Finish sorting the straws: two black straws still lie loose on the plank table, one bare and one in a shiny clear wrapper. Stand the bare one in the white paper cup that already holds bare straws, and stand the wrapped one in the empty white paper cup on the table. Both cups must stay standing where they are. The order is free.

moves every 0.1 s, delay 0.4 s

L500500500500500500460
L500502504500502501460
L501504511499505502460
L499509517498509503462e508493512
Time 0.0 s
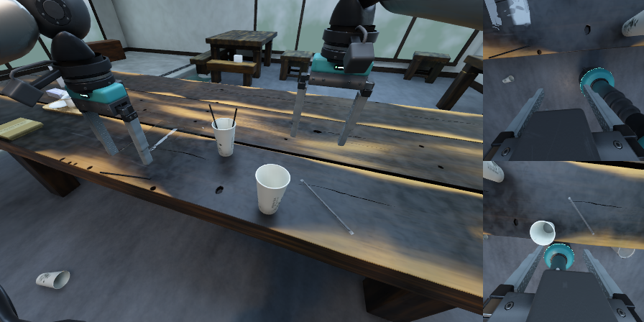C541 R538555328499600499595500468080e580506276 L442564324499600501595501468080e395521279

L496514520498513504500e508497513
L492518521498516504500
L490519521498517505500
L489521520497518506500
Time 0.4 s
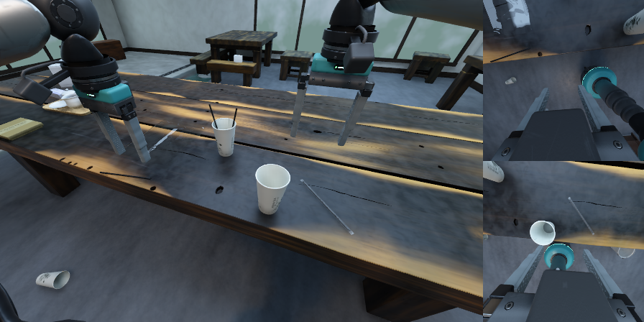C541 R538555328499600500595500468080e580506276 L442565327497600499593502463054e396519280

L489522519497518506500
L488522519497517506500
L488522518497517505500e509504512
L488522517498518505500e507510511
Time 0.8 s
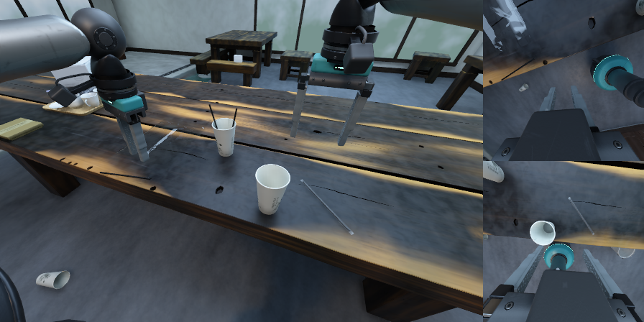C541 R538555328499600500595500468080e580506276 L438573336489599497581507441030e400517286

L487522517498518506500
L487523517497517506500
L487522516497517506500
L486522515497518506500e507509508
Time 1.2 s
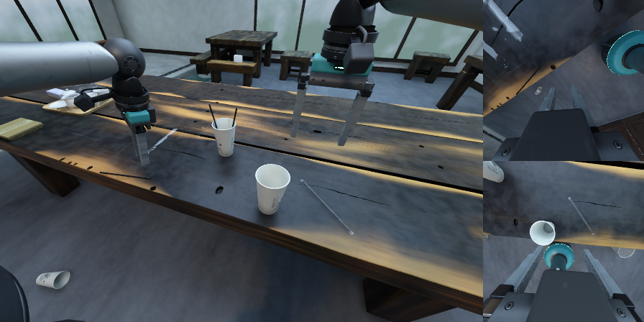C541 R538555328499600500595501468080e580506276 L433583344480598495562509422030e405517292

L486523515497517506500e507511508
L486523515497517506500
L487523514497518506500
L486523513497518506500e505512505
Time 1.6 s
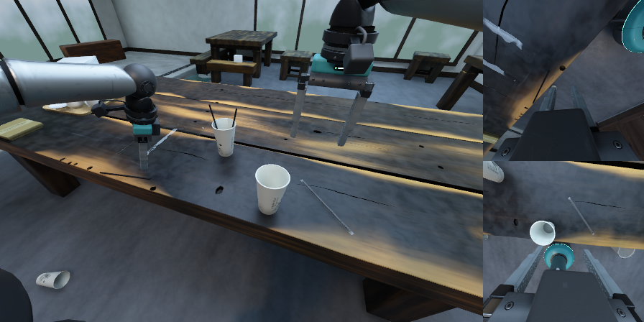C541 R538555328499600499595500468080e580506276 L427593351470595497537509408030e409520297

L485523513497517506500
L486522511497516506500
L488519508498514506500
L490516506499511504500
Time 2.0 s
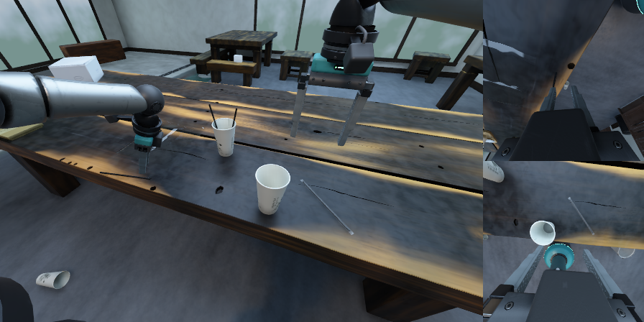C541 R538555328499600500595501468080e580506276 L421603357460592501511506401030e412524301

L492513505499507502500
L495509502
L498504501500501501500
hold
